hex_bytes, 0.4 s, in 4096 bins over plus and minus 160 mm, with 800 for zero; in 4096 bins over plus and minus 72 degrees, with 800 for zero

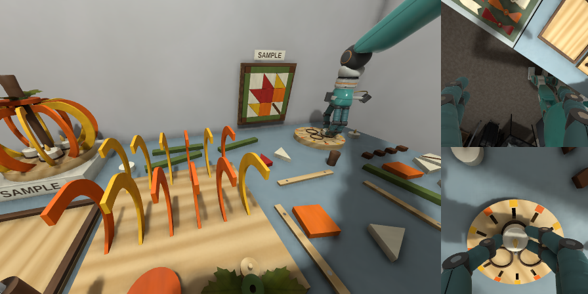R 412 208 523, 0 100 -1, -20 -1 -98, 30, tips 0 -24 145, 12 22 147, -12 23 146. L -396 -81 -223, 0 100 0, 70 0 72, 126, tips 0 75 145, 12 -74 147, -12 -74 147. Base. Head -46 29. Camera 235, 0 48 88, 100 0 0

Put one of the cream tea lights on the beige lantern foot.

8017FB844800800800E258007DC81080081F80C80081D814800800800800800800000800800800800800800800800800800800800800800
